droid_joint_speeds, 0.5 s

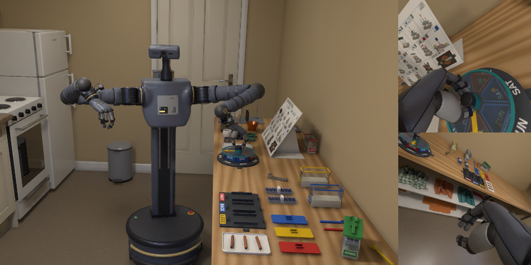R joints 102 79 -80 102 116 -75 -26, 480 -341 233, 2 6 -100, 62 78 6, 15, tips 15 32 124, 23 62 126, 7 62 125, -10 40 66, -22 39 59. L joints 110 58 -117 122 77 -110 152, 425 349 79, 0 1 -100, 3 -100 -1, 25, tips 15 -26 124, 24 -66 126, 6 -66 125, -10 -40 64, -21 -39 58. Torso joints 650. Base. Camera 2262 -282 744, -93 21 -29, 21 98 3

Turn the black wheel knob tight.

[0.00, 0.00, 0.00, 0.00, 0.00, 0.00, 0.00, 0.84, 0.000, 0.000, 0.000, 0.000, 0.000, 0.000, 0.000, 0.000, 0.000, 0.000, 0.000, 0.000, 0.000, 0.000, 0.000, 0.16, 0.59, -0.12, 0.46, -0.78, 0.68, -1.60, 0.91, 0.001, -0.005, -0.001, -0.001, 0.005, -0.001, 0.000, 0.005, -0.002, 0.000, 0.001, -0.009, 0.000, 0.000, -0.005, 0.001, 0.000, 0.000, 0.000]
